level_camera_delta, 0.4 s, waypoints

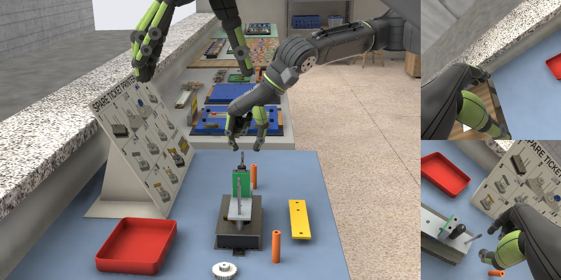R 65 356 977, -2 100 -1, -99 -1 11, 18, tips 15 23 124, 15 68 125, 6 44 74, -10 40 66, -21 39 59. L -19 104 554, 0 100 0, 100 0 -5, 96, tips 15 12 123, 21 -106 124, 4 -106 125, -13 -107 122, -28 -104 102. Base. Camera 513, -1 33 94, 100 3 0

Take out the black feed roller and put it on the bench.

R489499457501500498498t500501500i500500500m500500501r500500501l500500501 L500500500500500500500 B500500500
